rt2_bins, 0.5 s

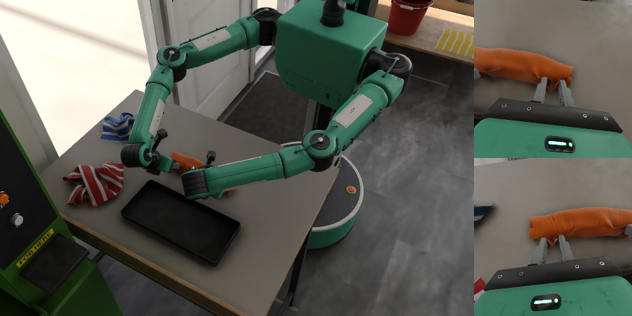R 654 -236 853, -63 0 -78, -11 99 9, 25. L 633 -59 850, -62 -16 -77, -11 99 -11, 25. Base. Camera 1279 500 1941, -54 -39 -75, -59 81 0

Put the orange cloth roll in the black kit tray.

0 142 127 151 131 105 124 180 141 141 152 131 104 131 180 128 128 128
